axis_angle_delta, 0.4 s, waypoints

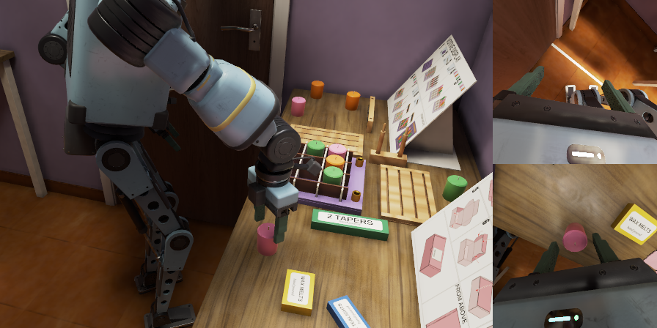R 158 -588 867, 1 0 -100, 14 -99 0, 64. L 138 196 638, 52 -16 -84, -18 -98 7, 110. Base. Camera -141 -1168 1447, 32 77 -55, 93 -37 3

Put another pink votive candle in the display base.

right position: -0.1 0.0 -1.4; rotation: 0.05 -0.99 0.15 0.2
left position: 0.1 0.0 0.0; rotation: -0.37 0.88 -0.31 0.2
base: 0.0 0.0 0.0
